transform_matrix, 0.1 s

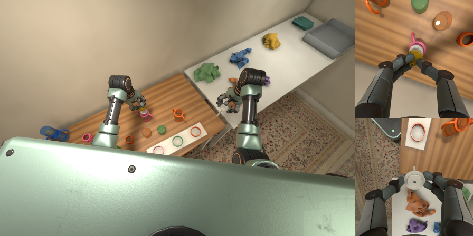R 502 -201 234, 0 13 -99, 64 76 9, 36, tips 0 -27 145, 12 27 146, -12 27 146. L 485 271 182, 12 -9 -99, -80 59 -15, 4, tips 0 13 145, 12 -7 147, -12 -11 147. Base. Camera 114 8 874, 42 5 -91, 12 -99 0
right matrix: -0.768 0.640 -0.003 0.502 0.635 0.762 0.126 -0.201 0.083 0.095 -0.992 0.234; gripper: 0.036; thumb: 0.000 -0.027 0.145; index: 0.012 0.027 0.146; middle: -0.012 0.027 0.146
left matrix: -0.592 -0.796 0.123 0.485 -0.806 0.586 -0.086 0.271 -0.003 -0.150 -0.989 0.182; gripper: 0.004; thumb: 0.000 0.013 0.145; index: 0.012 -0.007 0.147; middle: -0.012 -0.011 0.147
base: 0.000 0.000 0.000

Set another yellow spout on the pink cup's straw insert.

right matrix: -0.768 0.641 -0.003 0.502 0.635 0.762 0.125 -0.201 0.083 0.094 -0.992 0.234; gripper: 0.022; thumb: 0.000 -0.014 0.142; index: 0.012 0.016 0.144; middle: -0.012 0.018 0.144
left matrix: -0.592 -0.797 0.119 0.485 -0.806 0.585 -0.091 0.271 0.003 -0.150 -0.989 0.179; gripper: 0.000; thumb: 0.000 0.007 0.143; index: 0.012 -0.005 0.146; middle: -0.012 -0.005 0.144
